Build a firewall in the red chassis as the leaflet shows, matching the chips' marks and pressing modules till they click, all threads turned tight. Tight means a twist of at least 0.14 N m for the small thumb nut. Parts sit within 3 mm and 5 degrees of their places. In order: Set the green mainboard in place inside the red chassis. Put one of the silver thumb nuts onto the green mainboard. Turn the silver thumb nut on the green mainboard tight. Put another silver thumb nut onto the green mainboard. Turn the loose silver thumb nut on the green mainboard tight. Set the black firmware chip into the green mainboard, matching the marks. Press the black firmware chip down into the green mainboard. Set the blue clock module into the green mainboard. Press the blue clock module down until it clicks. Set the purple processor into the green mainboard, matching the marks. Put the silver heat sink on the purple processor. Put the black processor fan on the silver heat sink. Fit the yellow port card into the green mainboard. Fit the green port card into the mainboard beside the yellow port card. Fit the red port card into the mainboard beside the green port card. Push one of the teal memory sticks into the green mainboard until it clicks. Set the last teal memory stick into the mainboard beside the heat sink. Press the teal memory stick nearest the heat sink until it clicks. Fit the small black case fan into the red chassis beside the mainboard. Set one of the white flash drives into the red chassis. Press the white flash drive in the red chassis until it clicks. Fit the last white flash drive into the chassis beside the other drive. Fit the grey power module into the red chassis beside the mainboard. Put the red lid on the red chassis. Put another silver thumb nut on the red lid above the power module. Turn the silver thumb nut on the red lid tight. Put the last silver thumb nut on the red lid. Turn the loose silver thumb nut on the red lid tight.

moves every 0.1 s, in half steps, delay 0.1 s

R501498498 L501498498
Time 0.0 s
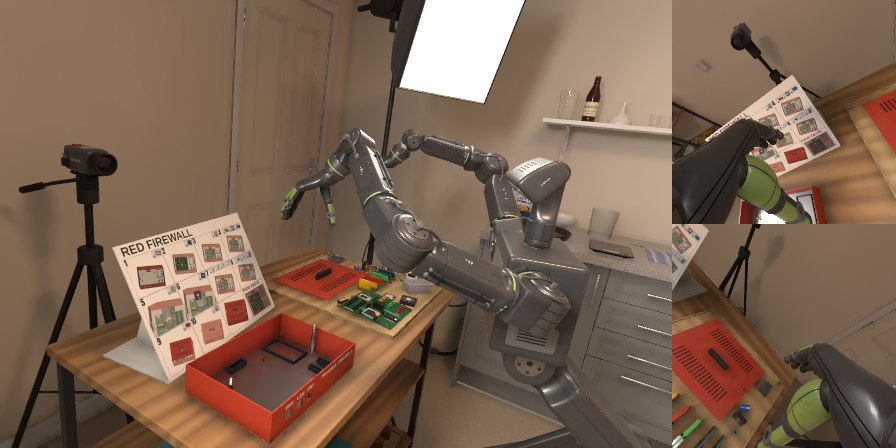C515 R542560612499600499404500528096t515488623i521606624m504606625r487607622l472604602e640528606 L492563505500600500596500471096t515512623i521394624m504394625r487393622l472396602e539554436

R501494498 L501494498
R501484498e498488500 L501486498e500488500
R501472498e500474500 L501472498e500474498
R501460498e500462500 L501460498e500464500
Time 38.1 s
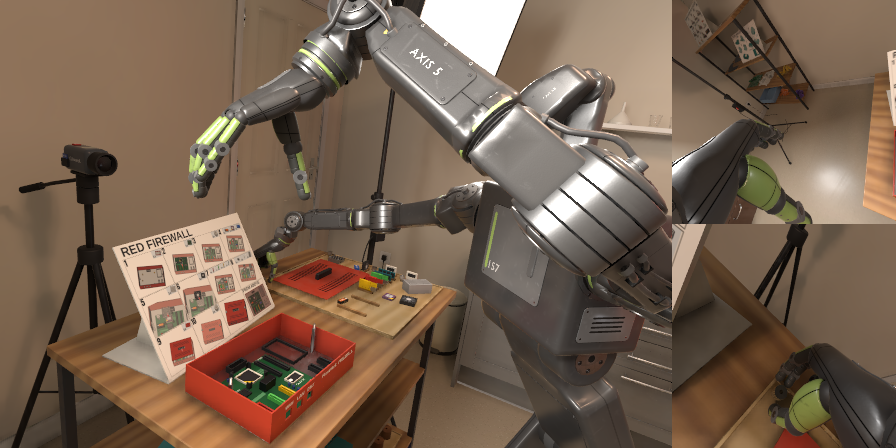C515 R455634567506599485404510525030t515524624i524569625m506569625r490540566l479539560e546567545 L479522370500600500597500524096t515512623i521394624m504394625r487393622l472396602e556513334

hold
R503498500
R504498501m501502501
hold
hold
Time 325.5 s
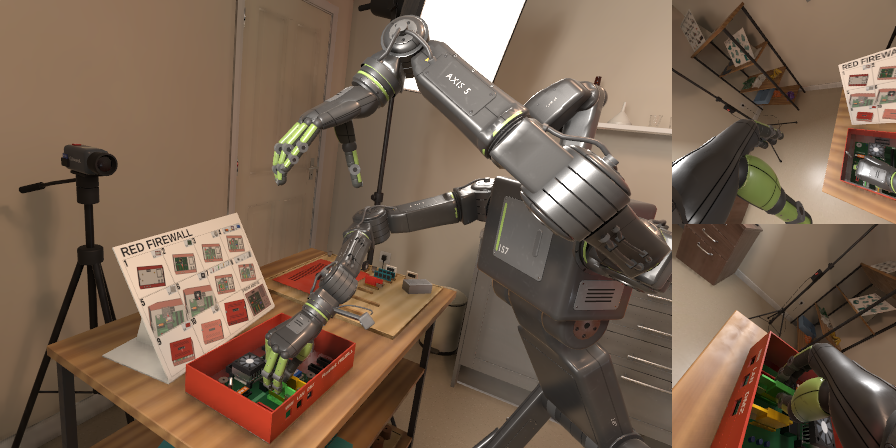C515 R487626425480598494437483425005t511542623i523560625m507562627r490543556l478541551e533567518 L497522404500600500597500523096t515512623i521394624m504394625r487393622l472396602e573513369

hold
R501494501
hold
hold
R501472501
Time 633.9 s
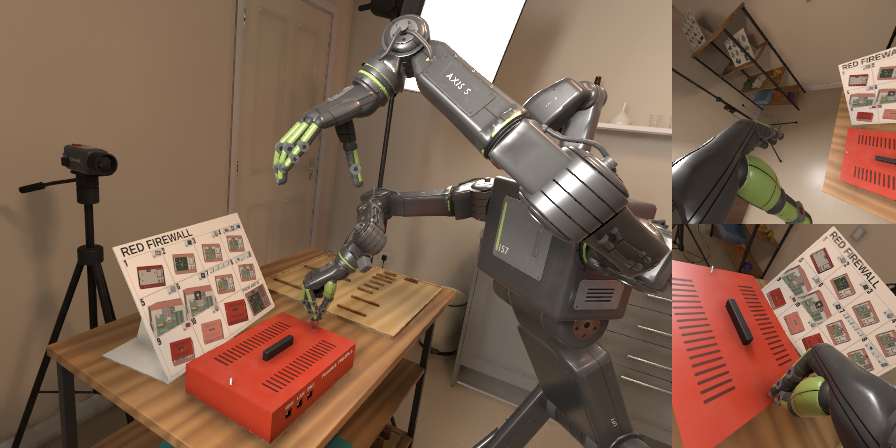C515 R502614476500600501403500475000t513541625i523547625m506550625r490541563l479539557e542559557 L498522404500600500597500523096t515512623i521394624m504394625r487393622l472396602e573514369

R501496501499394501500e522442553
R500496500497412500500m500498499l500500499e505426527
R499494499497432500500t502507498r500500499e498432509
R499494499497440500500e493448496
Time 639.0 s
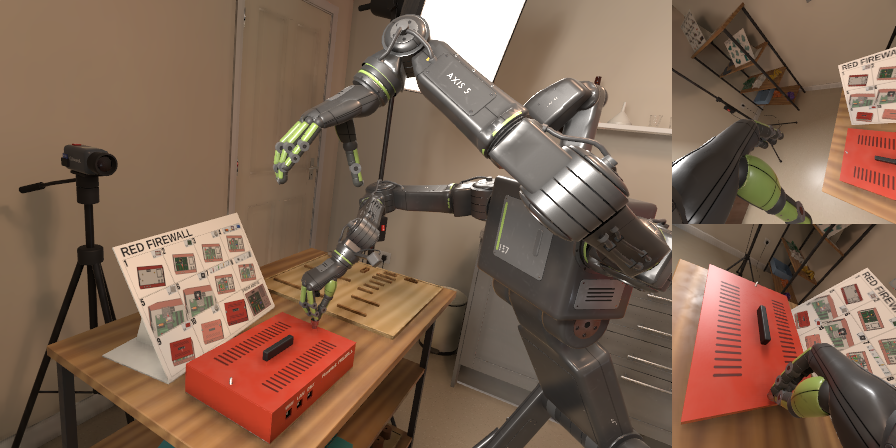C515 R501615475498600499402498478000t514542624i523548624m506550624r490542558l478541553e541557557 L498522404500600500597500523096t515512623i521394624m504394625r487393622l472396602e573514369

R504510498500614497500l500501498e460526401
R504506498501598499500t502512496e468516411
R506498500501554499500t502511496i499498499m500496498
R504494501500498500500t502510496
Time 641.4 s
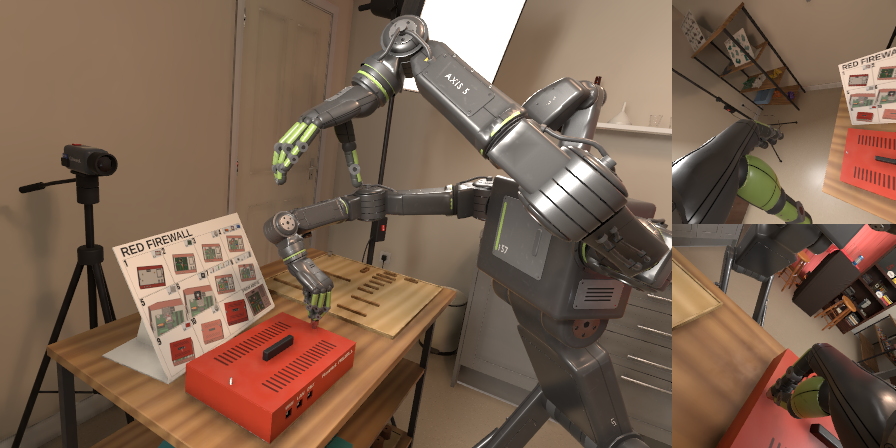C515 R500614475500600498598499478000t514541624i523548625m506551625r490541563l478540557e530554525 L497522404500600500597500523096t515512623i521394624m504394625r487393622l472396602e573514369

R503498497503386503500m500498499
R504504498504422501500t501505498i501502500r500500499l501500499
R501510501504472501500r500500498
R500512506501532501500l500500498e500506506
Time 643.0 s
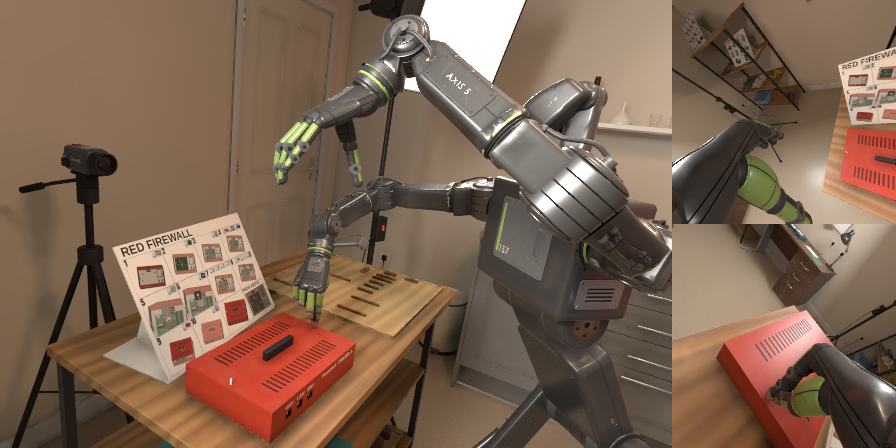C515 R500615476498600500472500404000t513542625i523547624m507550624r490542559l478541554e544552563 L498522404500600500597500523096t515512623i521394624m504394625r487393622l472396602e573514369

R510510504499564499500t502506498r500499503e505482510
R510510501500564497500t502508498i500501500m499498500
R511510500500570497500t502510497i500500499m499497499r500500499l500500499
R511510500499574499500
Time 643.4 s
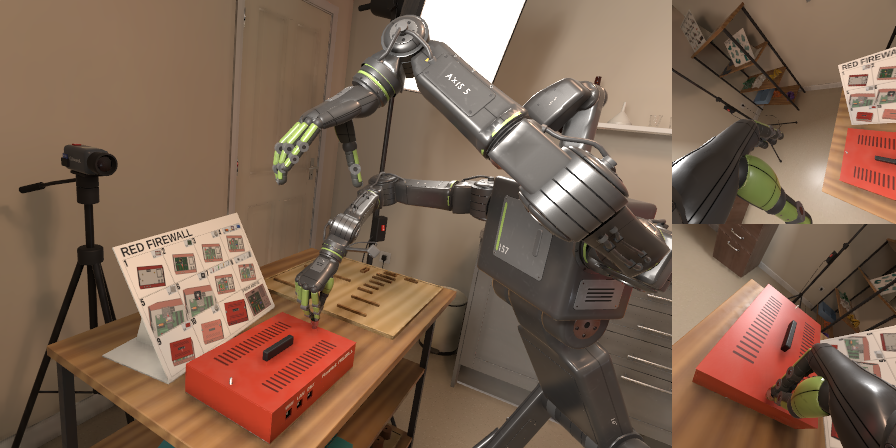C515 R501615476499600500430499428000t513542625i523547625m506550624r490541562l479540556e544550564 L497522404500600500597500523096t515512623i521394624m504394625r487393622l472396602e573514369

R508510500499580499500t502509497
R508510497499594499500
R507510495500608500500r500501499e463532425
R507508495500616500500e459530405
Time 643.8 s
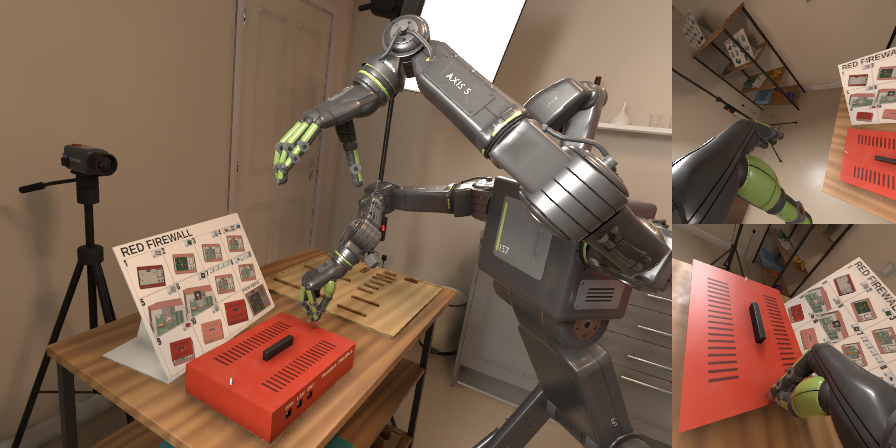C515 R501615476499600500401499489000t513542625i523547624m506550624r490541561l479540555e540557554 L498522404500600500597500523096t515512623i521394624m504394625r487393622l472396602e573514369

R505508494499612499500l500500499e466534401
R507508495500574500500e480524433
R507508495500530500500e493514469
Rt503509497
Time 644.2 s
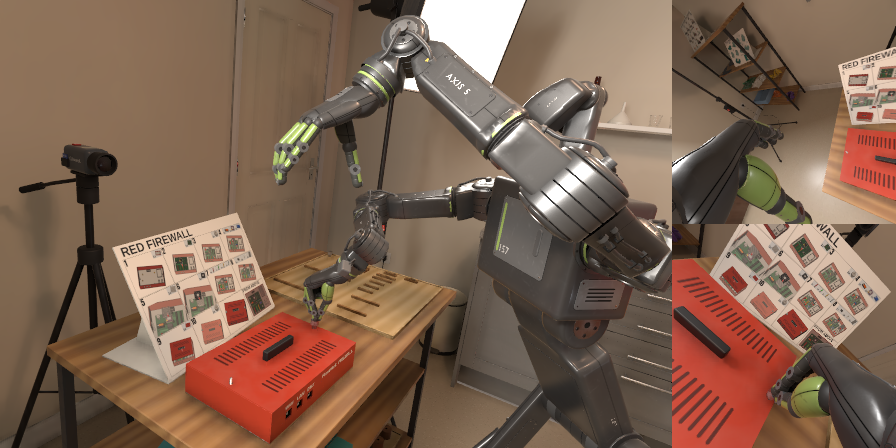C515 R501615475499600501409499542000t513542625i523547624m506550624r490542560l478540554e535561541 L497522404500600500597500523096t515512623i521394624m504394625r487393622l472396602e573514369

hold
hold
R506500497
R504494498499494501500r500500499
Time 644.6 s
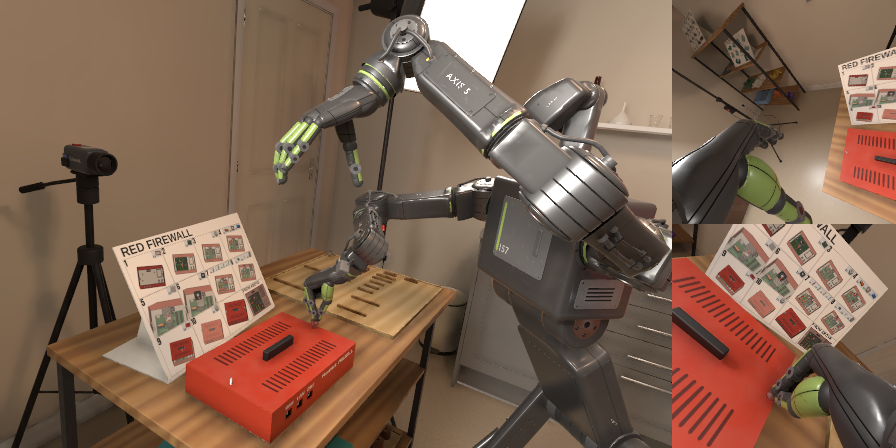C515 R502615475500600501410499543000t513542624i523547624m506550625r490542560l478540554e535561540 L497522404500600500597500523096t515512623i521394624m504394625r487393622l472396602e573514369

R503494500499456501500
R501494501499414501500m500497499
R503494506500392500500t502508498r500500501e535470595
R503496506500386500500
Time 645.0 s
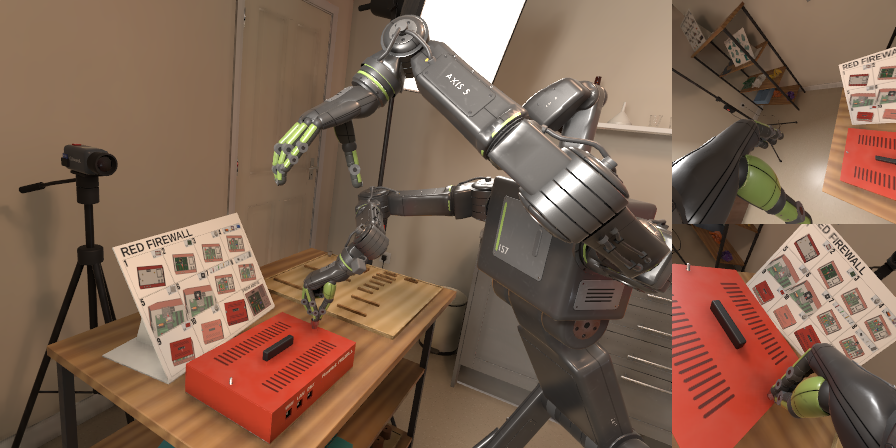C515 R502614476500600501400500491000t513542625i523547624m506550625r490542559l478540554e539557553 L497522404500600500597500523096t515512623i521394624m504394625r487393622l472396602e573514369

R503494503497396500500i500501500l501500501e533460568
R500496500497410500500t502506498m500498499r500499501
R500496500497418500500r500499502l501500502
R500496500497426500500t502505498i501502500m500499499
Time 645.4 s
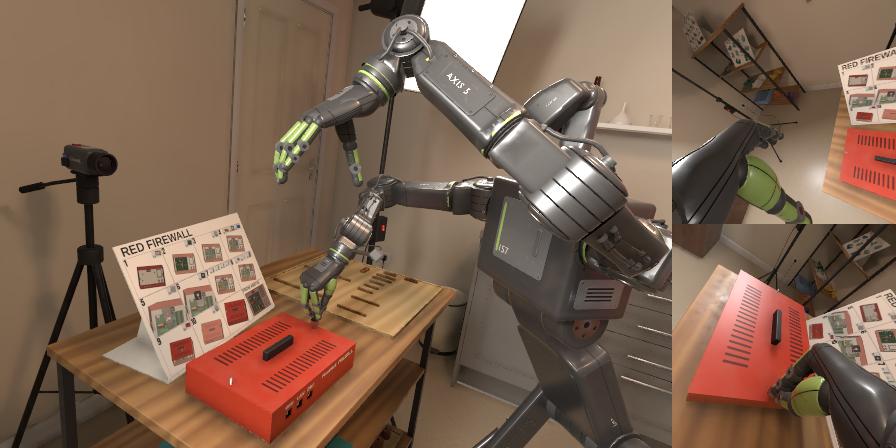C515 R502614476500600501430501429000t513541625i523547625m506550625r490541561l479540555e544550564 L497522404500600500597500523096t515512623i521394624m504394625r487393622l472396602e573514369

R500496500497432500500t502504499m500499500r500500502l500500502
R497496500499434501500
R497496500499434501500t501504499i501503501m500499500r500500501
R500496497499432501500t501503499r500500501l500500501e489528479
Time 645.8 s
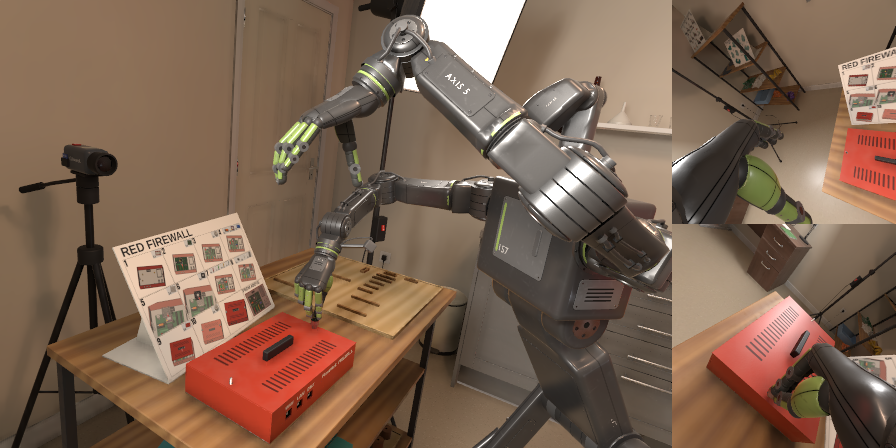C515 R501614477499600500473500404000t514541625i523547625m506551626r490541563l479540557e544549563 L497522404500600500597500523096t515512623i521394624m504394625r487393622l472396602e573514369

R503496497500428500500r500500501
R501498499500420500500t501503499r500500501
R500498497500406500500
R500498497500394500500
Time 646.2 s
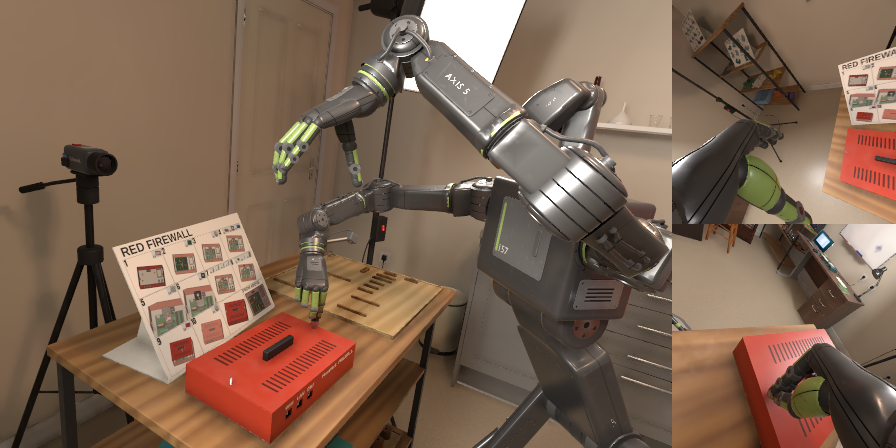C515 R500614476499600500532500405000t514541625i524548625m506551626r490541564l479540558e539555554 L497522404500600500597500523096t515512623i521394624m504394625r487393622l472396602e573514369

R501498496501388501500e459502394
R501498496501386501500
R501496496501386501500
R503496497501386501500t501504499e479488381
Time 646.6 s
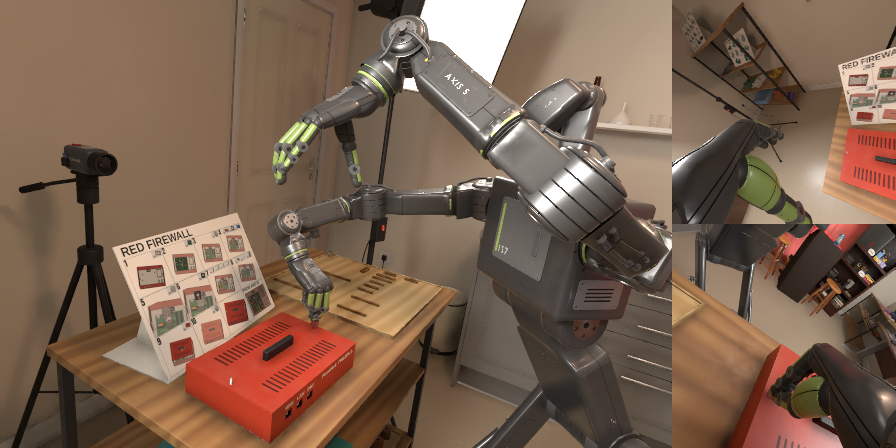C515 R500614475500600498592499461000t514541625i524548625m506551626r490541564l479540558e531556531 L497522404500600500597500523096t515512623i521394624m504394625r487393622l472396602e573514369

R503496497503386503500
R501500499506402503500
R501508501504446501500i500501500
R502512504501502501500
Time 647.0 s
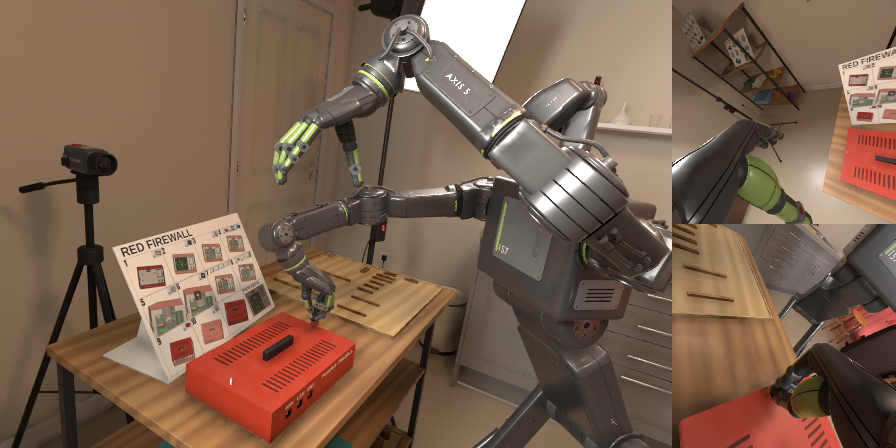C515 R501614474501600499597500525000t514542625i524548625m506550625r490541564l479540558e530554515 L498522404500600500597500523096t515512623i521394624m504394625r487393622l472396602e573514369

R500512506501562501500
R499510507501602501500t501506498i500501500m500499500
R499510507501616501500t502509497i500500499m500498499r500500499l500500499e513520599
R500510508501618501500r500500498e520514614
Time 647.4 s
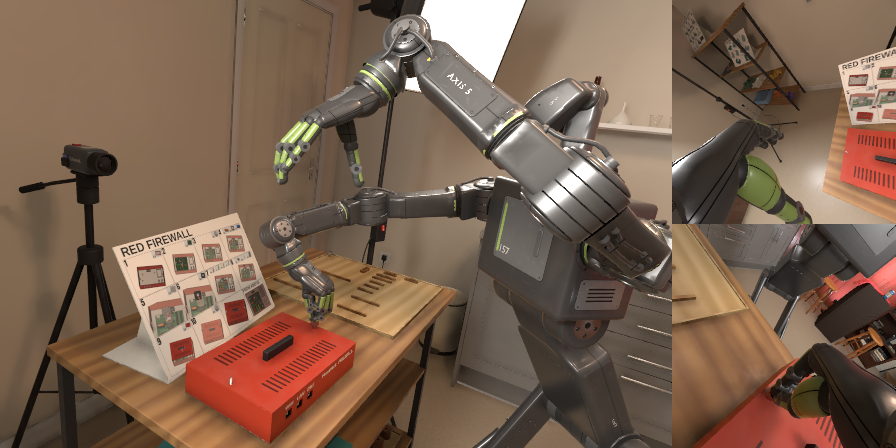C515 R501615475500600499594500465000t513541625i523547624m506550624r490541564l479540558e531557528 L498522404500600500597500523096t515512623i521394624m504394625r487393622l472396602e573514369

R502510510501620501500t502510497m500497499r500500497l500500498e531510620
R503510508500618500500l500500498e540510616
R505510510500614500500r500501498e543498604
R506510508499608499500t503514496i499497499m500495499r499501498l501501498
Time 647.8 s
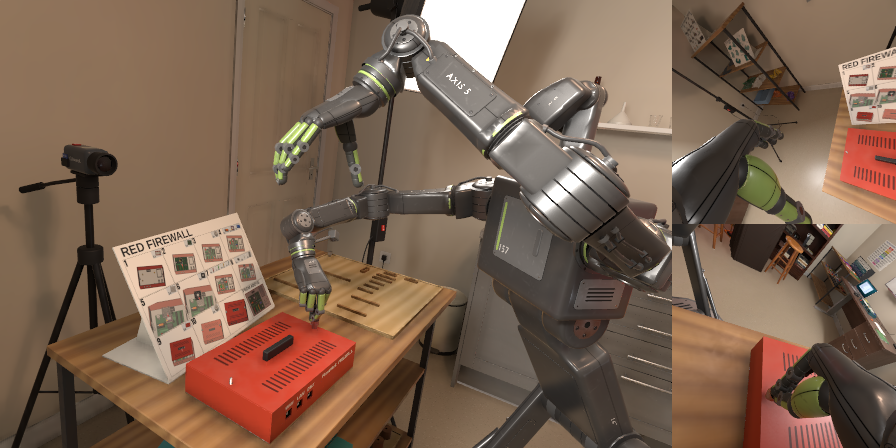C515 R500615475498600499535500406000t513542625i523547624m506550624r490541561l478540555e539557552 L498522404500600500597500523096t515512623i521394624m504394625r487393622l472396602e573514369

R507510507499594499500t502508498i500501500m500498500
R509510505500580497500t503514496i499497499m499495498
R509510505500574497500t502505499i500502500m500499500r500500499l500500499
R510510504501572499500t502505498i500501500r500500501l500499501
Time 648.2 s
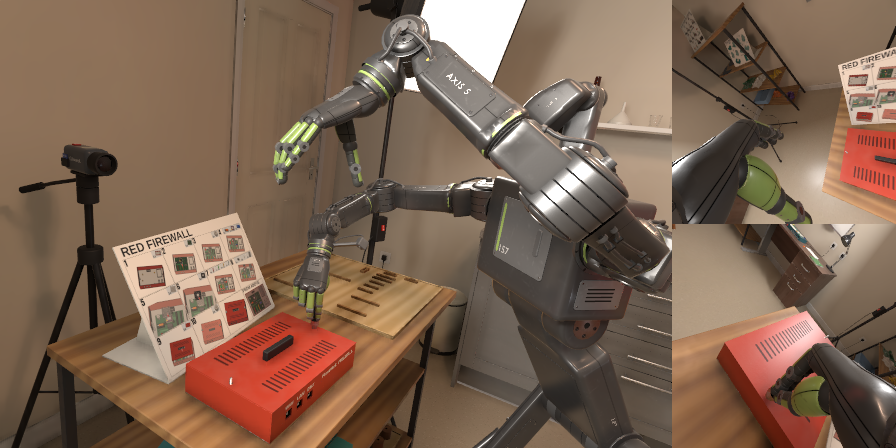C515 R500615476499600499473499404000t513542625i523547625m506550625r490542560l479541554e544553563 L498522404500600500597500523096t515512623i521394624m504394625r487393622l472396602e573514369

R509510502500570500500r501500500l500499500
R510510501499570499500r500499502l501500502
R510510501500574497500t502508497i500500499m500497499
R511510500499584499500t502509497
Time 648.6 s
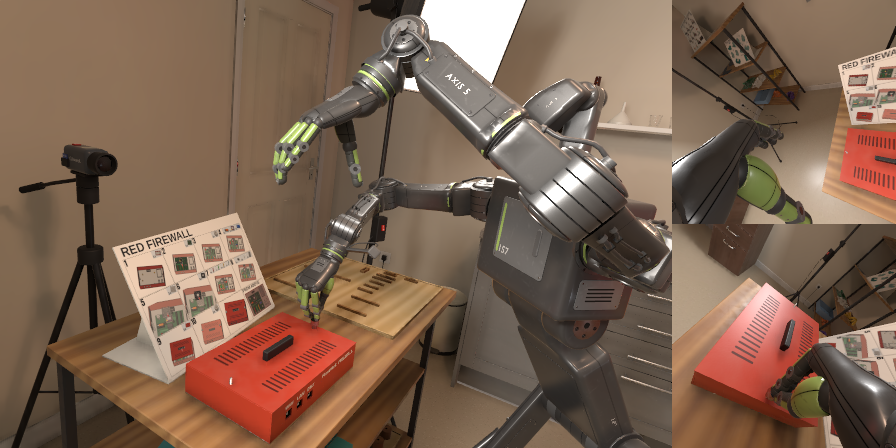C515 R501615476499600500428499431000t514542625i523547625m506550625r490541561l479540555e545554564 L497522404500600500597500523096t515512623i521394624m504394625r487393622l472396602e573514369

R510510498499590499500r500500499l500500499
R510510495499600499500t503514496i499496499m499495498r500501498l500500498
R510510495499612499500
R508508494499618499500r500501497l500501498e463538401
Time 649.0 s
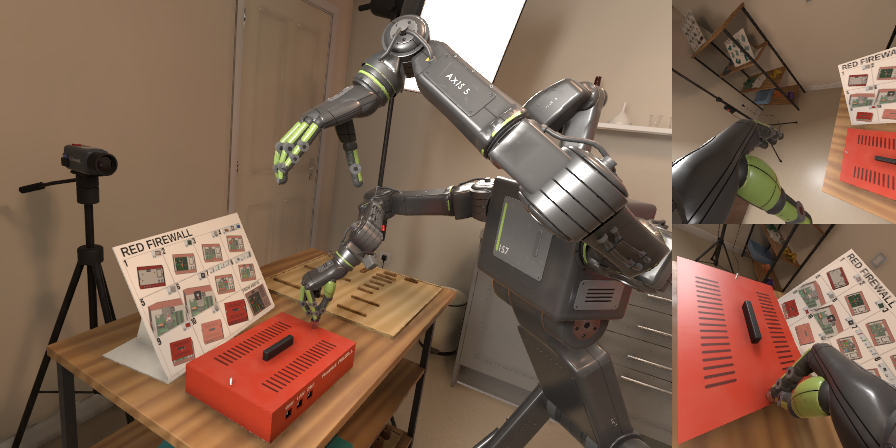C515 R501615476499600500400499498000t513542625i523547625m506551625r490541560l479540554e540562553 L498522405500600500597500523096t515512623i521394624m504394625r487393622l472396602e573514369

R505508494499612499500l500501498
R504502496500574500500m500494498r500501497
R506494497500524500500l500501498
R503494500500462500500t502505498i500501500m500497499r499500500l501500500
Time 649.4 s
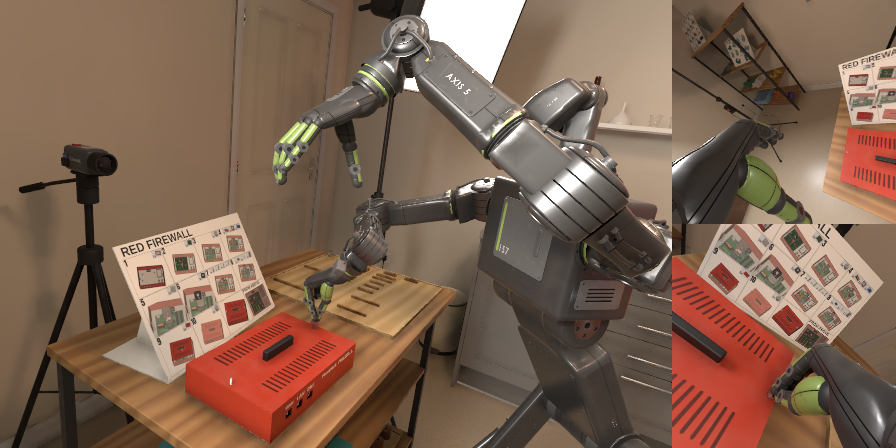C515 R502615475500600500413500549000t514543625i524548625m506551625r490542557l478541552e536566539 L497522404500600500597500523096t515512623i521394624m504394625r487393622l472396602e573514369

R503494503499412501500t501504499m500498499r500499503l501499502
R503496506499388501500r500499505l501498504
R503496506499384501500t501507497i499498499m500496498
R503496503499388501500t501507497r500500502e536464576
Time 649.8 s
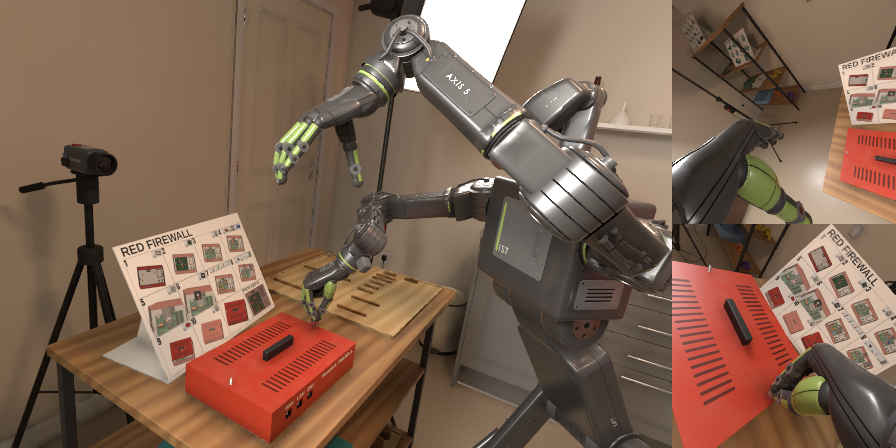C515 R502614476500600501403500477000t514543625i524550625m507551625r490541561l479540555e542561557 L498522404500600500597500523096t515512623i521394624m504394625r487393622l472396602e573514369

R501496501499394501500m499496498e521438554
R500496500497408500500t502510497i499496499m499495498r500500499l500501499e504420528
R500496500497426500500t501507498i499498499m499496498r500500497l500501498e498432511
R500496500497436500500t501504499i499499500m500498499r500501498e493452496
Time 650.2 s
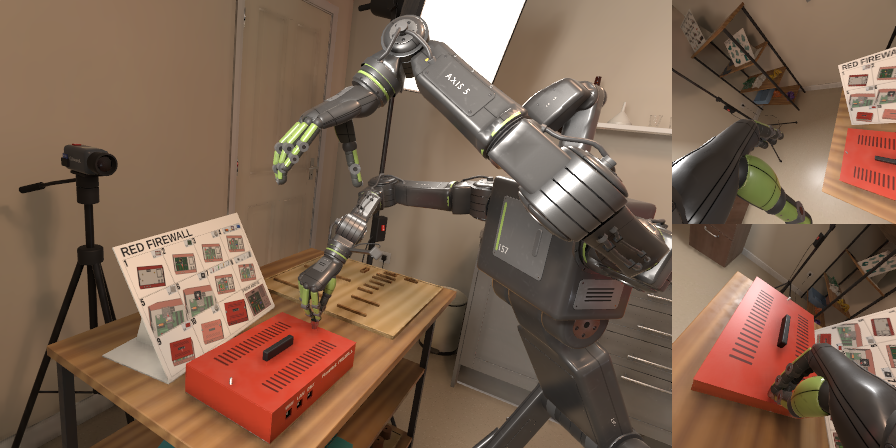C515 R502614476500600501439500421000t514543624i524549625m506551625r490541560l479540555e544547564 L497522404500600500597500523096t515512623i521394624m504394625r487393622l472396602e573514369

R499496501499440501500t501502499i499500500m500499500r500500501l500500501
R499496501499440501500t501503499
R500498500500438500500t501502499i500499500r500499503l501499503
R501496499500434500500r500499502
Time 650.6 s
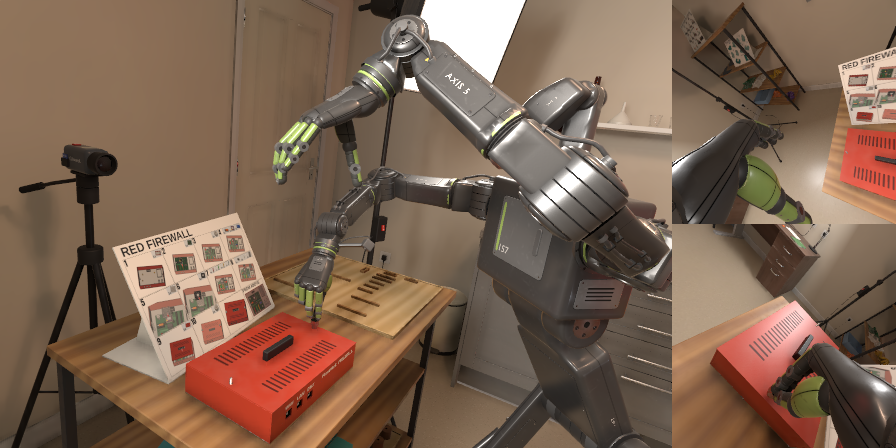C515 R501614477499600500480500402000t514542625i523549625m506551626r490541561l478540556e543546562 L497522404500600500597500523096t515512623i521394624m504394625r487393622l472396602e573514369

R503496497500430500500r500499502
R500498497500416500500t501503499l500500501
R500498497500400500500t501504499e463520422
R501498496500390500500
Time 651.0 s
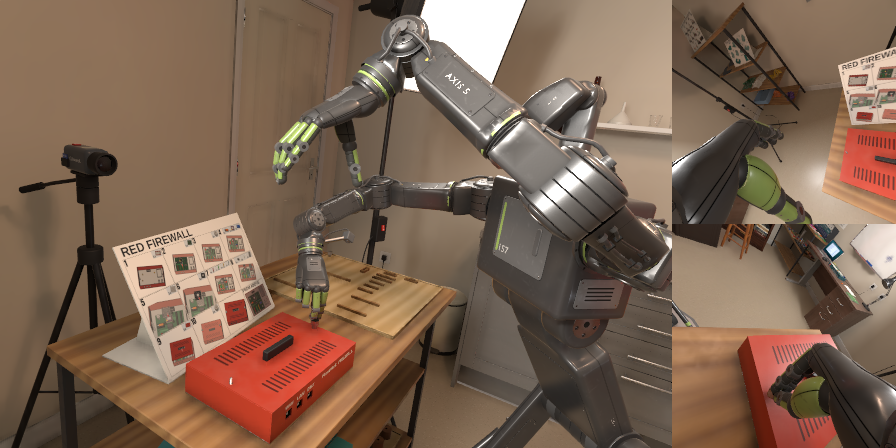C515 R501614476499600500541500409000t514542624i524550626m506551626r490540563l479540557e537552551 L497522404500600500597500523096t515512623i521394624m504394625r487393622l472396602e573514369

R500496494500386500500i500499499
R501498496501384501500e466498377
R501498496503382503500
R501496499503382503500m499498499l500500499
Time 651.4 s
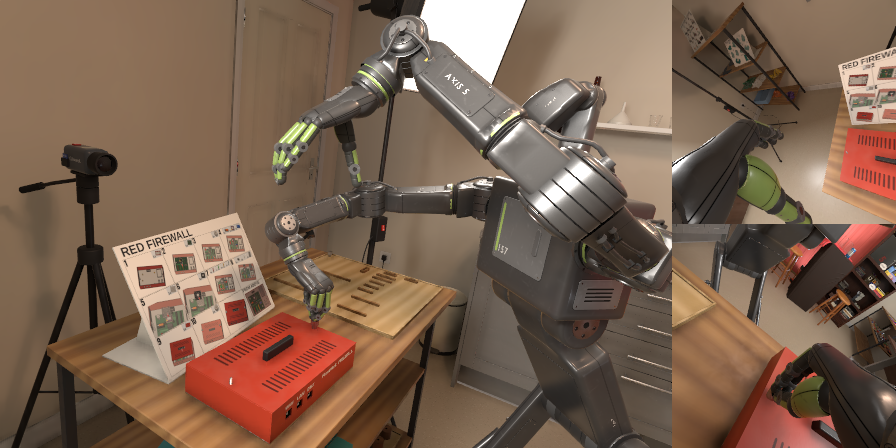C515 R500614475499600498596500472000t514542624i524550625m506551626r490540563l479540557e530552527 L497522404500600500597500523096t515512623i521394624m504394625r487393622l472396602e573514369

R503496500504388501500r500501499e494488400
R503496500504428501500t501504499i499498500
R500496500503472503500m500498499r500501498l500500499
R500498503501494501500
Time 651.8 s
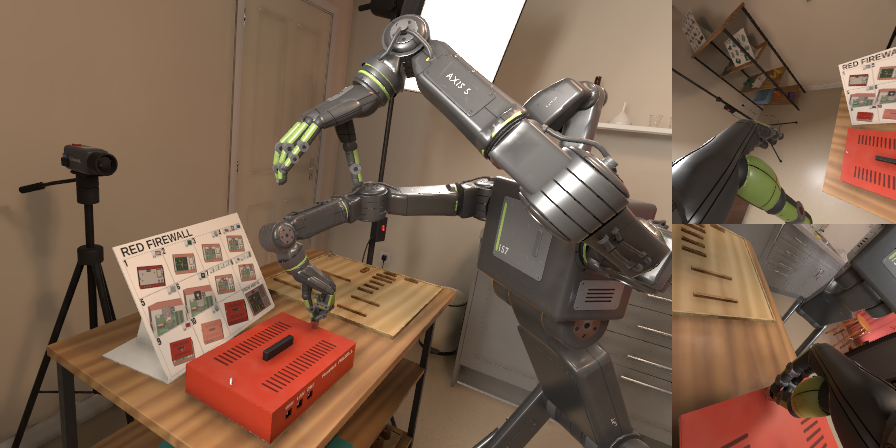C515 R501614474500600499597500526000t514543624i524550626m506551626r490541562l478540556e530551515 L498522404500600500597500523096t515512623i521394624m504394625r487393622l472396602e573514369

Rt501503499i499499499
Rm500499499r500500501l501500500
Rl501500501
Rr500499502
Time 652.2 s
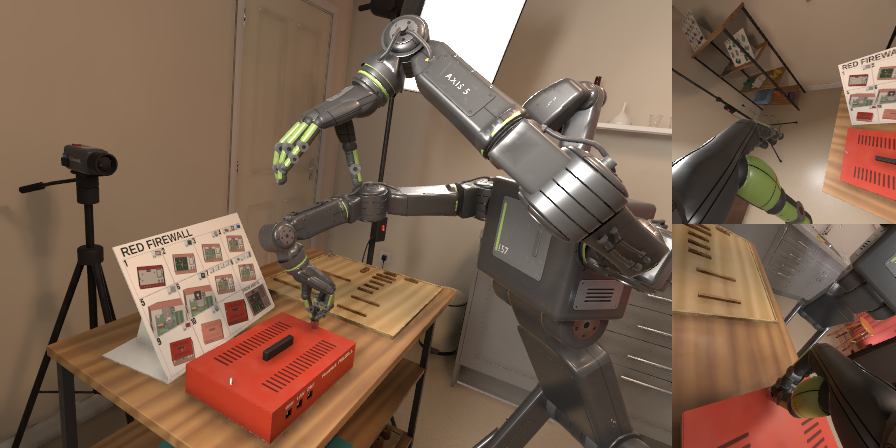C515 R500614475500600499597500526000t514541625i523548625m506551625r490541563l479540557e530551514 L497522404500600500597500523096t515512623i521394624m504394625r487393622l472396602e573514369

Ri501501500m500498500
hold
R503500503
R503508503t501503499m500499499
R503514503500510500500i500502500l500500501
R501512501500552500500r500500501
